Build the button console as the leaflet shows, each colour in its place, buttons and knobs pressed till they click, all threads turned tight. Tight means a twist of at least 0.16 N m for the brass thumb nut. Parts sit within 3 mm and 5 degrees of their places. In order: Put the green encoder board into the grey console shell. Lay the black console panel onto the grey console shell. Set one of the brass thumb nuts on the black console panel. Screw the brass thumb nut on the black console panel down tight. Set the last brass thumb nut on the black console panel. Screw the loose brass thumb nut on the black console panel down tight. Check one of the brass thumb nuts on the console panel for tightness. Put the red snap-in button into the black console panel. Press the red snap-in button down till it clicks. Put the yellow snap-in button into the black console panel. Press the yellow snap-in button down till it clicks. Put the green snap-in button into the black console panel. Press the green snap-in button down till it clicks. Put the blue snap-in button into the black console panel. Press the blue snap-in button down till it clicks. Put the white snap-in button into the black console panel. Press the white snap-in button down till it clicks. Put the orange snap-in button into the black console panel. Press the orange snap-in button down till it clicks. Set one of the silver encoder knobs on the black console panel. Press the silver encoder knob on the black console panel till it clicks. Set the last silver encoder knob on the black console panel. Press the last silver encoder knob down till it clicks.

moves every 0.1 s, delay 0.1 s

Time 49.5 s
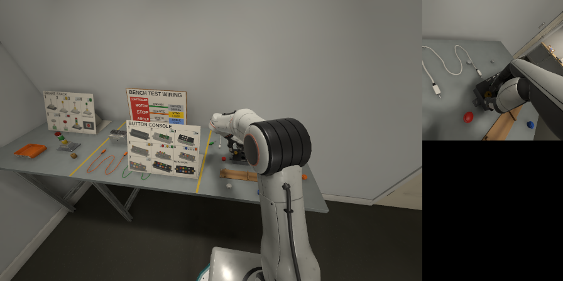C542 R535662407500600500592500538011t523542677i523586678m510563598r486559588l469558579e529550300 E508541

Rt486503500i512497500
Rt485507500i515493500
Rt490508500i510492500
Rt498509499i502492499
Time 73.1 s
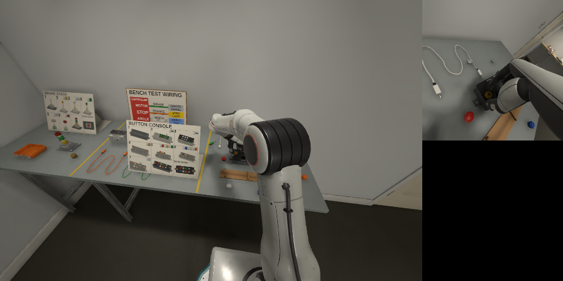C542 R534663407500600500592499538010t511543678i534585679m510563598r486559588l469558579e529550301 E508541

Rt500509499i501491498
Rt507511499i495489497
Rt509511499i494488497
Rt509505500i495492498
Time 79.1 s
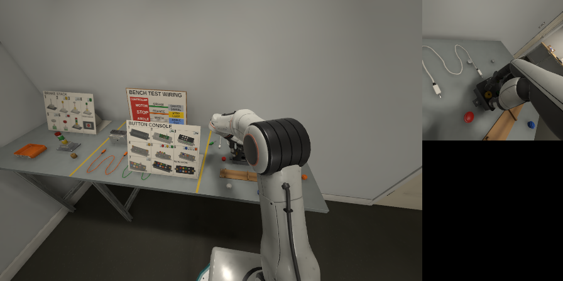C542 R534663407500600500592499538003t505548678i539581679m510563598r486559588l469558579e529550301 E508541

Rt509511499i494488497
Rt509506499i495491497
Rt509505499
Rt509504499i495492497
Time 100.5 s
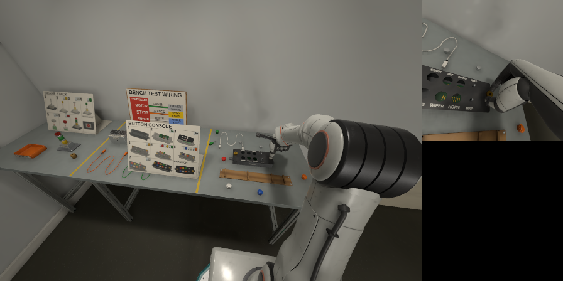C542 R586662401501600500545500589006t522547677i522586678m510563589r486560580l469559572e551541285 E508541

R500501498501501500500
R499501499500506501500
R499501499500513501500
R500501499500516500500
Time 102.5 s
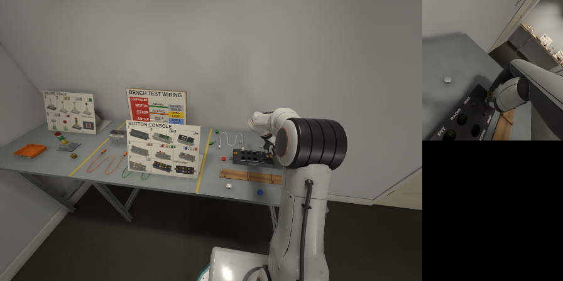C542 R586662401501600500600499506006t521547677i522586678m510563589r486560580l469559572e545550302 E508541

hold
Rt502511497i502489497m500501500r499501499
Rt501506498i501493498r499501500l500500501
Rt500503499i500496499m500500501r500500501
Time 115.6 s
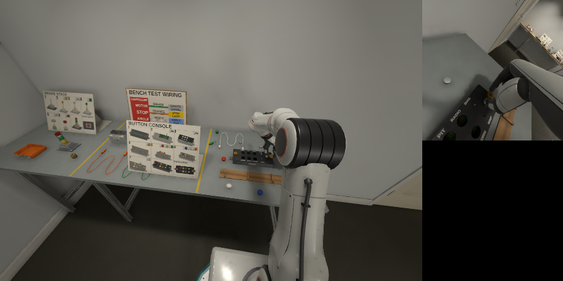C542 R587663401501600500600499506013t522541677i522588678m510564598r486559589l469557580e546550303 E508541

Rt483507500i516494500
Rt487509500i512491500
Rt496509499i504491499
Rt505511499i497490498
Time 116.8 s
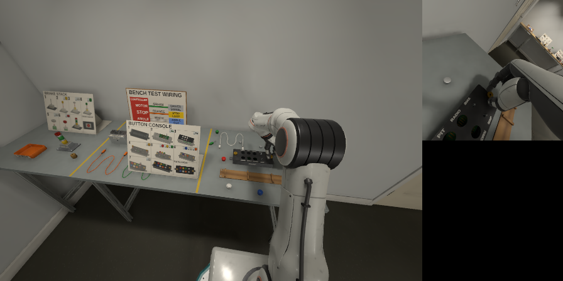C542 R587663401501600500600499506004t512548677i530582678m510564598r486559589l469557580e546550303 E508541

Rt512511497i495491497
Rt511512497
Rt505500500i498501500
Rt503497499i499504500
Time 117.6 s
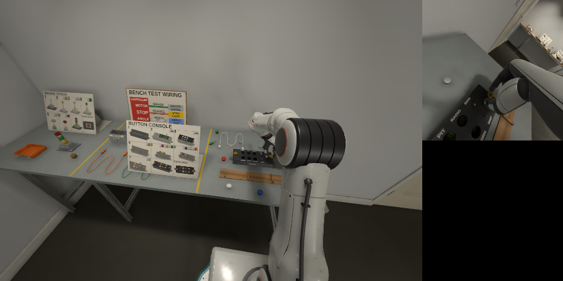C542 R587663401501600500600499506013t521541676i524588678m510564598r486559589l469557580e546550303 E508541

Rt484509500i514492500
Rt492510500i507492500
Rt501510500i499491499
Rt508511499i494489497
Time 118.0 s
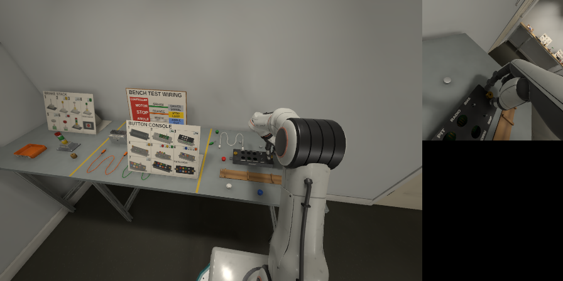C542 R587663401501600500600499506000t504551677i540580678m510564598r486559589l469557580e546550303 E508541

Rt509510499i494490497
Rt510506499i496493497
Rt511505499i496494497
Rt512505499i495494497
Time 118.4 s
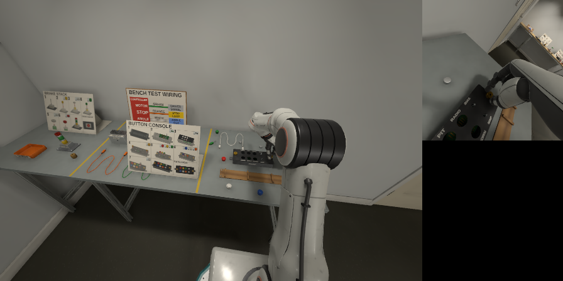C542 R587663401501600500600499506000t507552677i536578678m510564598r486559589l469557580e546550303 E508541

Rt512506498i494494497
Rt512507498i493493497
Rt512509497i493492497
Rt512510497i494491497
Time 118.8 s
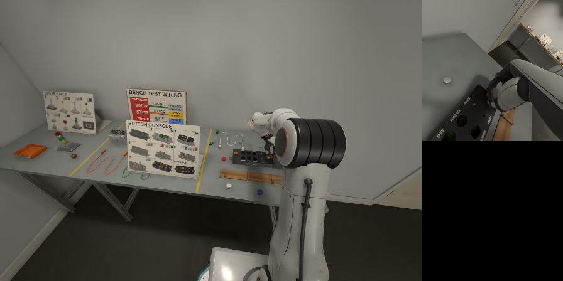C542 R587663401501600500600499506005t514547677i529582678m510564598r486559589l469557580e546550303 E508541

Rt511511496
hold
R500499500t504499499i498503499
Rt503496500i499506500
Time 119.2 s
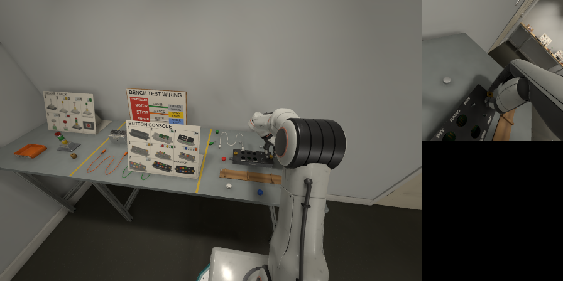C542 R587664401501600500600499506008t521545677i523583679m510564598r486559589l469557580e546550303 E508541

Rt500496500i500505500
Rt493499500i507502500
Rt485503500i513497500
Rt483508500i515493500
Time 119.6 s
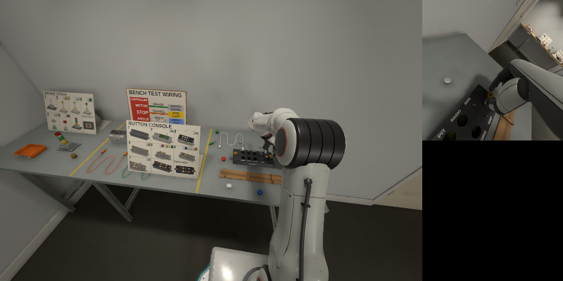C542 R586663401501600500600499506013t518542677i527588678m510564598r486559589l469557580e546550303 E508541

Rt488509500i510492500
Rt498510500i503491499
Rt506511499i496490498
Rt510511499i494489497
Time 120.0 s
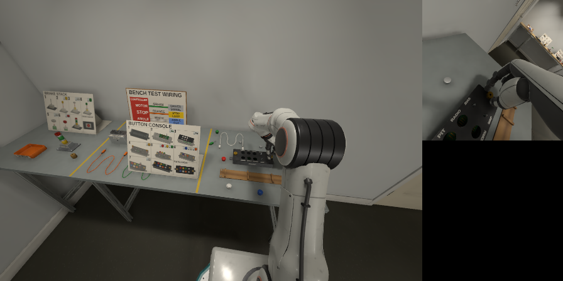C542 R586663401501600500600499506000t505552677i539578678m510564598r486559589l469557580e546550303 E508541

Rt510506499i495493498
Rt510506499i496494497
Rt511506499i496494497
Rt512506498i495494497
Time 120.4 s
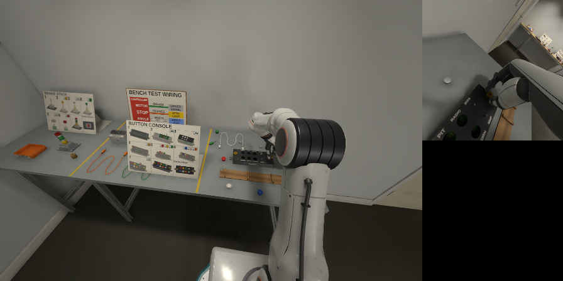C542 R586663401501600500600499506000t508551677i535578678m510564598r486559589l469557580e546550303 E508541

Rt512507498i493494497
Rt513508497i493493496
Rt513510497i494492496
Rt512511497i495491497
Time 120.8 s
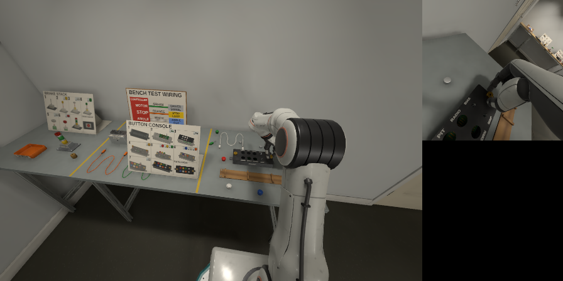C542 R587664401501600500600499506006t515546677i528583678m510564598r486559589l469557580e546550303 E508541

hold
Rt505500499i498502500
Rt502497499i499504500
Rt501496499i499505499
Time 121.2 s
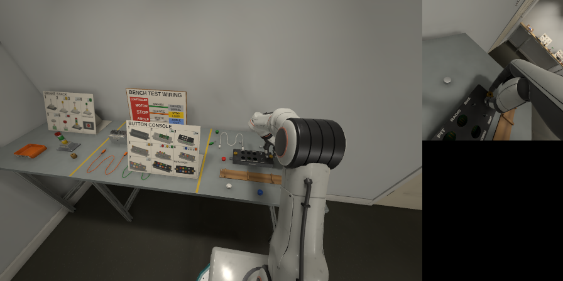C542 R586663401501600500600499506009t522544677i522585678m510564598r486559589l469557580e546550303 E508541

Rt495498500i504503500
Rt488501500i511499500
Rt484506500i516494500
Rt486509500i514492500
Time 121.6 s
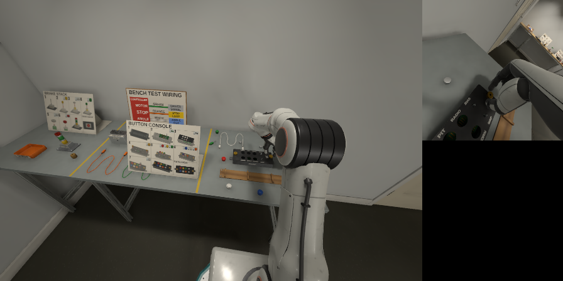C542 R587663401501600500600499506012t514543677i530588678m510564598r486559589l469557580e546550303 E508541

Rt494509500i506492500
Rt503510499i498490498
Rt508511499i493488497
Rt510507500i494492498
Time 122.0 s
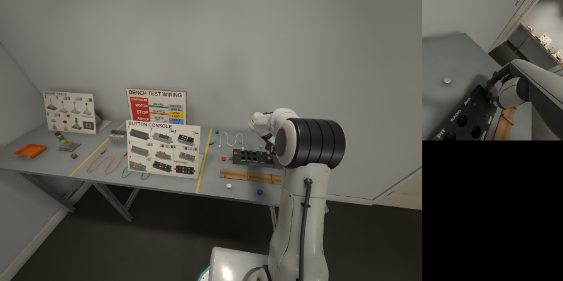C542 R586664401501600500600499506000t506552677i538576677m510564598r486559589l469557580e546550303 E508541

Ri496494498
R501500499t510506499i496494497
Rt511506498i495494497
Rt512507498i494495497
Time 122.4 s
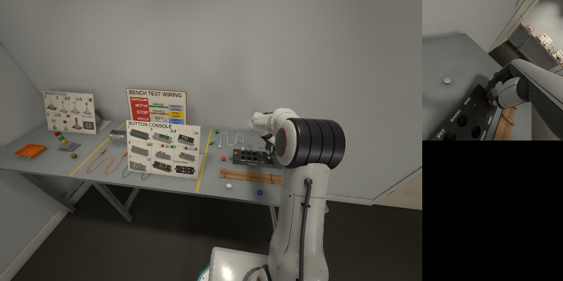C542 R587663401501600500600499506000t508550677i535578678m510564598r486559589l469557580e546550303 E508541

Rt513508497i493494497
Rt513509497i493493497
Rt513511497i495492497
R500499499t511512497i497491497
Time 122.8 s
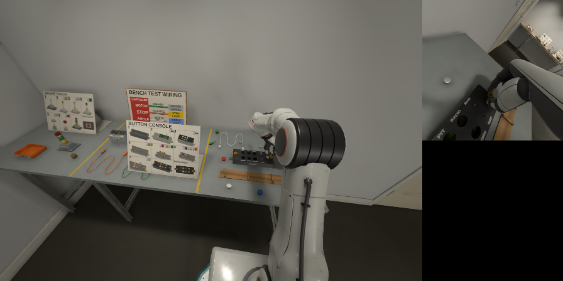C542 R587664401501600500600499506007t516545677i526583678m510564598r486559589l469557580e546550303 E508541

Rt506501499i498501500
Rt503498499i498504500
Rt502496499i499505499
Rt498497500i501504500
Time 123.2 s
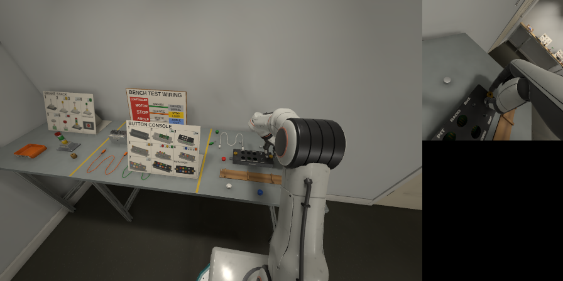C542 R587664401501600500600499506011t522543677i522586678m510564598r486559589l469557580e546550303 E508541

Rt491500500i508501500
Rt484505500i514496500
Rt484509500i516492500
Rt490509500i509492500
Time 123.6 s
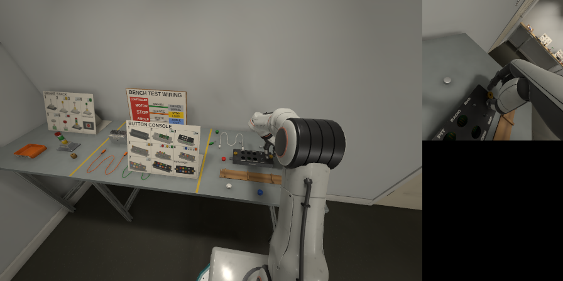C542 R587664401501600500600499506010t510544677i534586678m510564598r486559589l469557580e546550303 E508541

Rt500510500i501491499
Rt507511499i495489497
Rt510511499i494489497
Rt510507499i495494498
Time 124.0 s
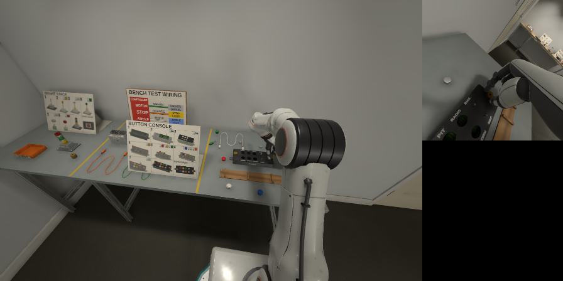C542 R587664401501600500600499506000t506552677i538576678m510564598r486559589l469557580e546550303 E508541

Rt510506499
Rt511506498i495494497
Rt512507498i494494497
Rt512507497i493494496
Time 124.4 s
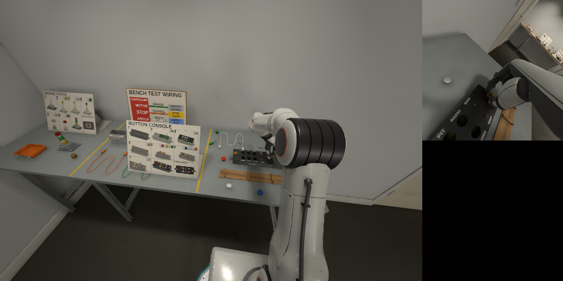C542 R587664401501600500600499506001t509549677i534579678m510564598r486559589l469557580e546550303 E508541

Rt513509497i493493496
Rt512510497i494492497
Rt511512497i496491497
hold
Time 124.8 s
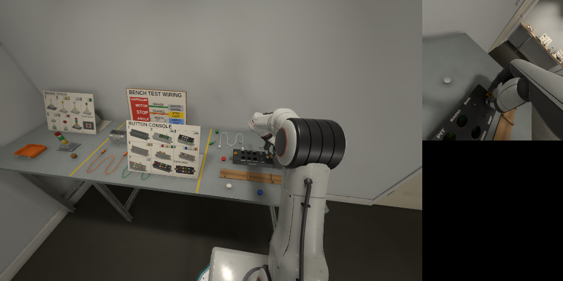C542 R587664401501600500600499506007t518545677i524583678m510564598r486559589l469557580e546550303 E508541

Rt504499499i498502500
Rt503496499i499505500
Rt501496499i500505500
Rt494498500i506503500
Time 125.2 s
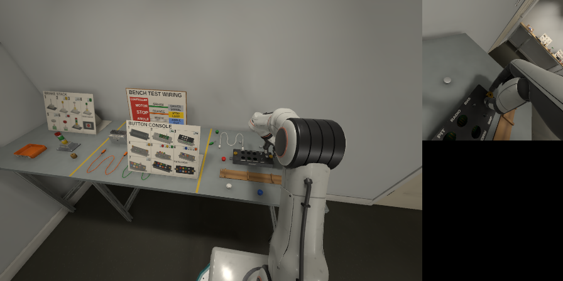C542 R587664401501600500600499506011t523543676i522586678m510564598r486559589l469557580e546550303 E508541

Rt486502500i512499500
Rt483507500i516494500
Rt487510500i511491500
Rt496510500i504491499
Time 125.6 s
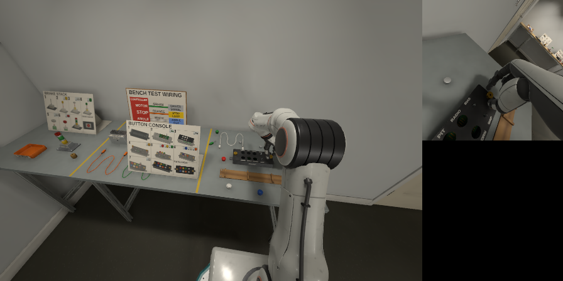C542 R587664401501600500600499506008t507545677i537585678m510564598r486559589l469557580e546550303 E508541

Rt505511499i497490498
Rt509511499i494489497
Rt510507499i495493498
Rt510506500i496494498
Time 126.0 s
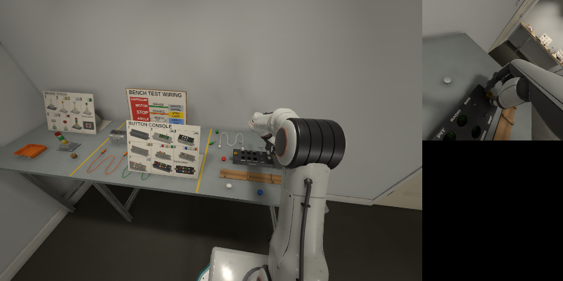C542 R587664401501600500600499506000t506553677i537576678m510564598r486559589l469557580e546550303 E508541

Rt511506499i496494497
Rt512506498i495495497
Rt512507498i493494497
Rt513508497i493494497
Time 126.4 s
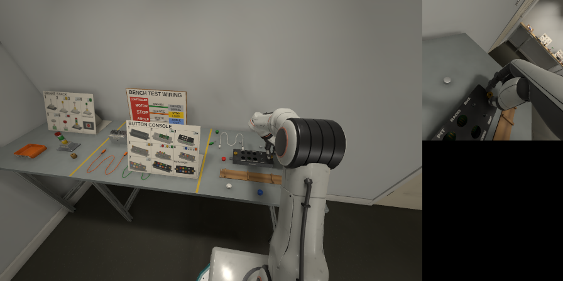C542 R587664401501600500600499506001t510549677i533580678m510564598r486559589l469557580e546550303 E508541

Rt513509497i494492497
Rt512511497i495491497
Rt511512497
Rt505500500i497502500
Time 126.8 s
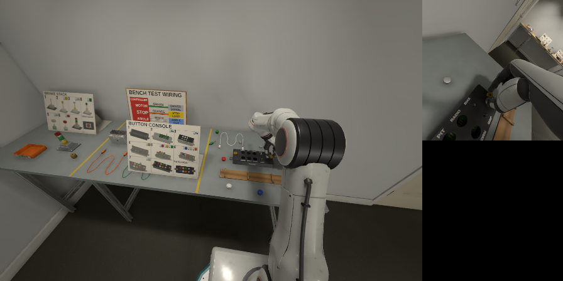C542 R587664401501600500600499506007t519545677i524583679m510564598r486559589l469557580e546550303 E508541

Rt503497499i498504499
Rt502496499i499505499
Rt497498500i503504500
Rt490501500i510500500
